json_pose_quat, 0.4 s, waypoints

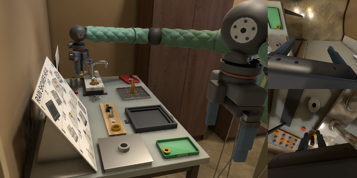R 963 -355 114, 0 0 -100, -58 -82 0, 26. L 560 469 252, 0 0 -100, 0 100 0, 110. Base. Camera 784 811 493, -10 -92 -38, -99 9 5
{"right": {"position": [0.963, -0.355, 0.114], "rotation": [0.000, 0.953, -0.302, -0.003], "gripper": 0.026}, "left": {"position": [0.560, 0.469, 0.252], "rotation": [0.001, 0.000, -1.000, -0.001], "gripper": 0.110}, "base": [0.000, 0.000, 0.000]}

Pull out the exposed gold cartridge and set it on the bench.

{"right": {"position": [0.991, -0.365, 0.048], "rotation": [0.000, 0.953, -0.302, 0.001], "gripper": 0.000}}
